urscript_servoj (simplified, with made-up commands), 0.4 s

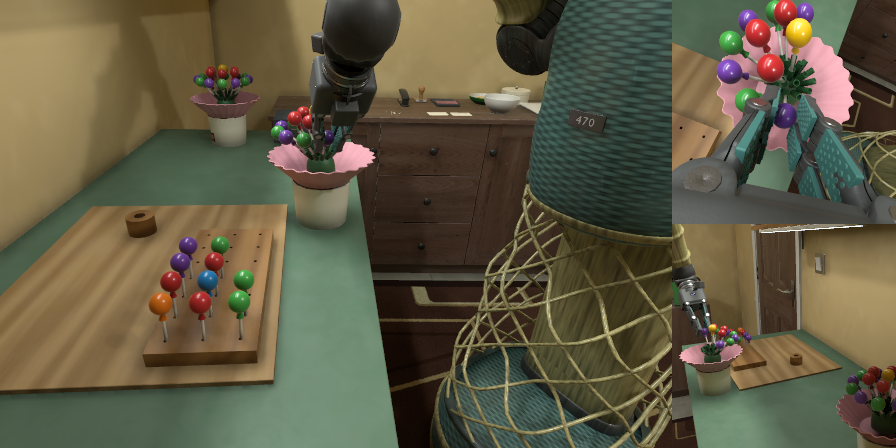R joints 145 5 25 117 -50 -76 -14, 583 -191 192, -20 -65 -74, -94 33 -4, 19. Torso joints 615. Camera 917 392 380, -46 -76 -46, -86 51 2
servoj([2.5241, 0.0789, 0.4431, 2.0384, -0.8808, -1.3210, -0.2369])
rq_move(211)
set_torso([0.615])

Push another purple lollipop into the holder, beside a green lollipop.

servoj([2.4861, 0.0861, 0.3941, 1.9397, -0.7552, -1.3779, -0.1743])
rq_move(228)
